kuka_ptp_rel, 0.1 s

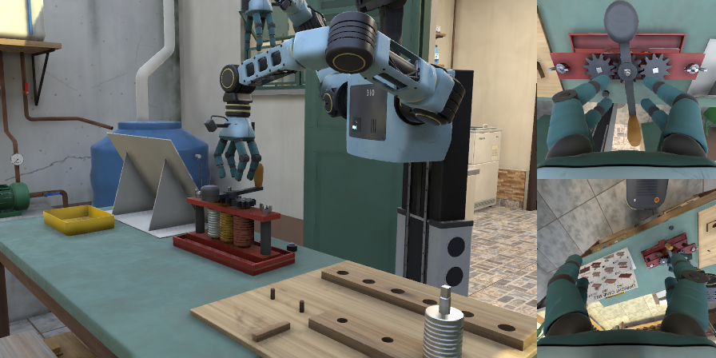R joints -9 146 49 83 -31 114 128, 349 -218 530, 0 0 -100, 0 100 0, 112, tips 19 -66 131, 19 66 131, -19 66 131, -19 -66 131. L joints 116 18 -114 89 -67 76 -2, 488 45 197, 4 2 -100, 42 -91 0, 43, tips 18 29 131, 19 -30 131, -19 -29 131, -19 29 131. Torso joints 743. Base. Camera 781 1183 363, -31 -94 -15, -95 31 0

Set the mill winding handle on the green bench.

L: PTP_REL {A1 -0.23, A2 -0.48, A3 -0.69, A4 0.26, A5 -0.70, A6 -0.79, A7 2.05}
L: GRIP(42.2)
